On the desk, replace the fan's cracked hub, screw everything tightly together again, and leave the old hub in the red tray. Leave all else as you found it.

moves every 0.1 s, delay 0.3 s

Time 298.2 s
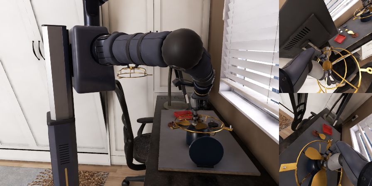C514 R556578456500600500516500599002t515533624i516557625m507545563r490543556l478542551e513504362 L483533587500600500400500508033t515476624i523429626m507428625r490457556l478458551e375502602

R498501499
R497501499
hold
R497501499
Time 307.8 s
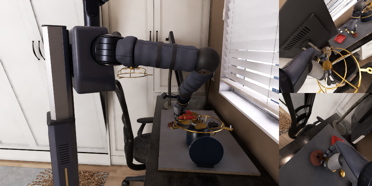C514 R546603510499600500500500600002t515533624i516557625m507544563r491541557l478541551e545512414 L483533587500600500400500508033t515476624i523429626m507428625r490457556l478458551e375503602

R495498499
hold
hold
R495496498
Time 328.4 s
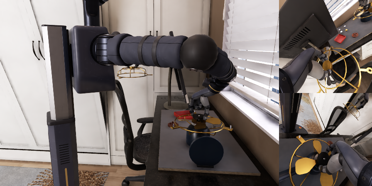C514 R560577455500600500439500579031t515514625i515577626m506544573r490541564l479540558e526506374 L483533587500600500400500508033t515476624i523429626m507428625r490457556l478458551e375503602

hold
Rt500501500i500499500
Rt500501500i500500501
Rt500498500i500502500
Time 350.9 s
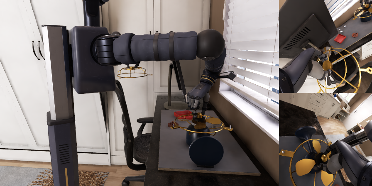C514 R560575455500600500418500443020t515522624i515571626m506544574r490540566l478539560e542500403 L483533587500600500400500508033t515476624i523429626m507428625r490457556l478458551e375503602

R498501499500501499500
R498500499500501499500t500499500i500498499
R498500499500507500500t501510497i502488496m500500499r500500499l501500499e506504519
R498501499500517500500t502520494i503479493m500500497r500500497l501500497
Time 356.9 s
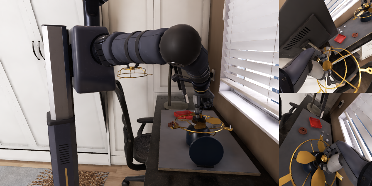C514 R560575455500600499543501590021t515522624i515573626m507544574r490540566l479539560e512502361 L483533587500600500400500508033t515477624i523429626m507428625r490457556l478458551e375503602

R496501500500462501500
R497500500500456500500
R497500500501451500500e545501547
R497500499500449501500
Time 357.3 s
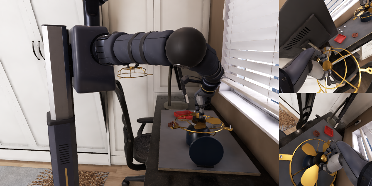C514 R560575454500600499488501599021t515522624i515573626m507544574r490540566l479539560e518503366 L483533587500600500400500508033t515477624i523429626m507428625r490457556l478458551e375503602

R498500499500449500500e544500558
R498500499500449500500
R498499499499449500500
R497501498499448500500e531501560
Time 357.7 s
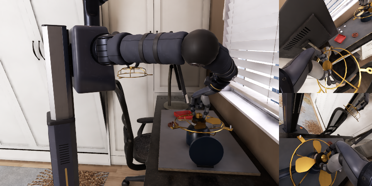C514 R560575455500600500430500571021t515522624i515573626m507544574r490540566l479539560e527503375 L483533587500600500400500508033t515477624i523429626m507428625r490457556l478458551e375503602

R498501498499448499500
R499500498499450499500
R498501498499457500500e517501547
R498501499499467500500
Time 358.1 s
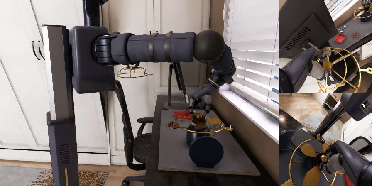C514 R560575455500600501400500501021t515522624i515573626m507544574r490540566l479539560e538502391 L483533587500600500400500508033t515477624i523429626m507428625r490457556l478458551e375503602

R499500499499481499500
R499500498500493499500
hold
hold
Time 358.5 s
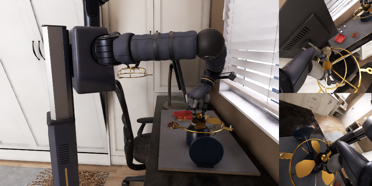C514 R560575455499600500416500446021t515522624i515573626m507544574r490540566l479539560e542500402 L483533587500600500400500508033t515477624i523429626m507428625r490457556l478458551e375503602

hold
hold
hold
R497501498
hold
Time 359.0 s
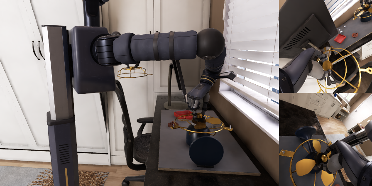C514 R560575455500600500418500443021t515522624i515573626m507544574r490540566l479539560e542499403 L483533587500600500400500508033t515477624i523429626m507428625r490457556l478458551e375503602

R498501499
hold
hold
Rt500504500i500493499
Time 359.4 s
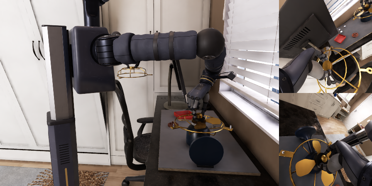C514 R560575455500600500417500444021t515522624i515573626m507544574r490540566l479539560e542500402 L483533587500600500400500508033t515477624i523429626m507428625r490457556l478458551e375503602

hold
R499500499499501500500t500504500i500494500
Rt500503500i500499500
R498500499500501500500t499503500i500501500
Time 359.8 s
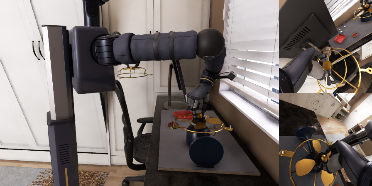C514 R560575455500600500417500444016t515525624i515568625m507544574r490540566l479539560e542500402 L483533587500600500400500508033t515477624i523429626m507428625r490457556l478458551e375503602

R498500499500503500500t500503499i501494498
R498500498500512500500t501513496i503483495m500500498r500500498l500501498
R498500498500522500500t502523492i504474491m500500497r500500497l501500497
R499500498500535500500t503526491i504473490m500500497r500500497l501501497e502508505
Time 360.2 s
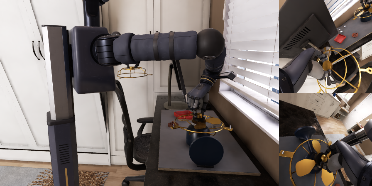C514 R560575455500600500416500446013t515527624i515568625m507544574r490540566l479539560e542500403 L483533587500600500400500508033t515477624i523429626m507428625r490457556l478458551e375503602

R499500499500545499500t504526491m500500497r500500497l501501497
R499500499500550499500m500500497r500500497
R498500498500551500500t505525491m500500497r500500497l500500498e493508487
R498500498500551500500t505521493i504479493m500500497r500500497l500500498
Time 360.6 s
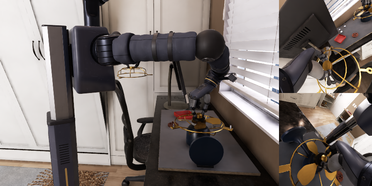C514 R560575455500600500400500493010t513529624i515564625m507544571r490540562l479540556e539501395 L483533587500600500400500508033t515477624i523429626m507428625r490457556l478458551e375503602

R499500498500551499500t505522493m500500497l500500498e489502483
R498500498500551499500t505520493i503480493m500500497r500501497l500501498
R498500498500550499500t505518495i502482494m500500497l500501498
R498501498500549500500t505517495i501484495
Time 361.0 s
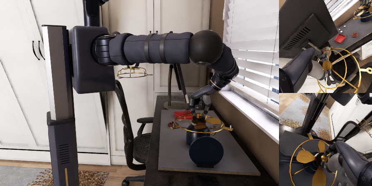C514 R560575455500600500424500565010t514528624i517564625m507544567r490540559l479540553e530502379 L483533587500600500400500508033t515477624i523429626m507428625r490457556l478458551e375503602

R498501498500548500500t505515496i502485496m500501498r499501499l500501499e489498489
R497500498500542499500t504514496i501486496
R497500498500536499500t503513496i501488496r500502499
R497501498500533500500t502512497
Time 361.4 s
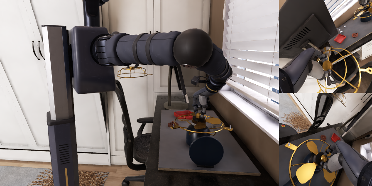C514 R560575455499600500479500598011t515528624i516564625m507544564r490541557l478541551e521503369 L483533587500600500400500508033t515477624i523429626m507428625r490457556l478458551e375503602

R497501499500532501500t502507498i501493498
R497501499499532501500i501494499
R497501500499532500500t502509498i501492498
R497501500500533500500t502510497i501490497
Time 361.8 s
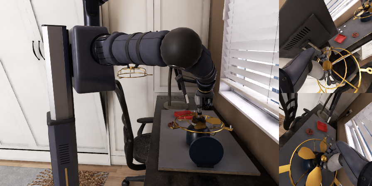C514 R560575455500600500533500594011t515528624i515564625m507545563r490543556l478542551e512503361 L483533587500600500400500508033t515477624i523429626m507428625r490457556l478458551e375503602

R497501500500535500500t502513497i502487496
R498500500500538500500t503517495i503484495
R498500500500543500500t503520494i503480493
R498500500499547500500t504523493i504478492
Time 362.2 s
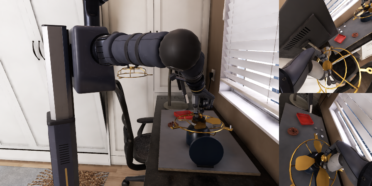C514 R560575455499600500578500562011t515528624i515564625m507545563r490543556l478542551e513504362 L483533587500600500400500508033t515477624i523429626m507428625r490457556l478458551e375503602

R498500500499550500500t504525491i504476491
R498500501499552500500t504522492i504478491
R498500501499552500500t503520493i502480493e544504561
R498500501498551500500t503518494i502483494
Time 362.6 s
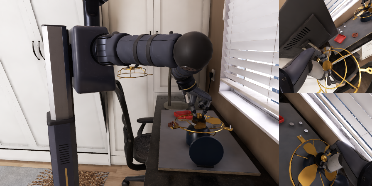C514 R560575454499600501600501507010t515529624i516564625m507545563r490543556l478542551e521505369 L483533587500600500400500508033t515477624i523429626m507428625r490457556l478458551e375503602

R498500501498551500500t504517495
R498500501499551501500t504517495i502485495e523503549
R498500501500543501500t504516496i502486496e519489543
R498500501500532501500t504515496e514486534
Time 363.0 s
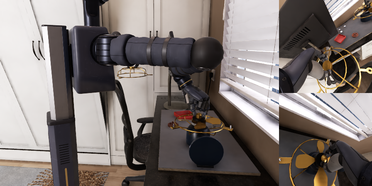C514 R560575454501600501577500436011t515528624i515563625m507545563r490543556l478542551e536507388 L483533587500600500400500508033t515477624i523429626m507428625r490457556l478458551e375503602

R498499501500519501500t504516496
Rt504514496i502486496e507498519
Rt504512497i502487496
R499500500t504511497i502488496
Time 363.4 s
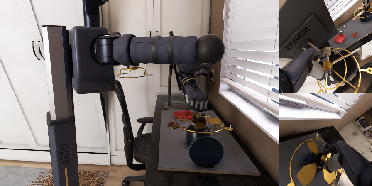C514 R560575455500600500528500404011t515529624i515564625m507545563r490543556l478542551e542504401 L483533587500600500400500508033t515477624i523429626m507428625r490457556l478458551e375503602

Rt503509498i501490497
Rt501504499i500496499
R499501500500499500500t499500500i500501500e505495516 Le526501513
R499501500500491500500t500498500i500502500e504489514
R498500500499480500500t500497500i500503500 Le526502513
